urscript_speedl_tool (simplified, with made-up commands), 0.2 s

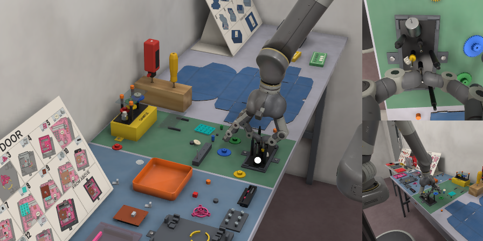R 250 949 1509, -6 100 2, -90 -6 43, 0, tips 0 -13 157, 30 98 176, 0 10 160, -30 94 176. Base. Camera 1002, 1 50 86, 100 -1 0

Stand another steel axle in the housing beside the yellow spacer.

speedl(in_tool([0.000, 0.000, 0.000, 0.00, 0.00, 0.00]), a=5)
rq_move(243)
set_thumb([0.000, -0.021, 0.001])
set_index([0.000, 0.000, 0.000])
set_middle([0.000, 0.018, 0.001])
set_ring([0.000, 0.000, 0.000])
set_base([0.000, 0.000, 0.00])
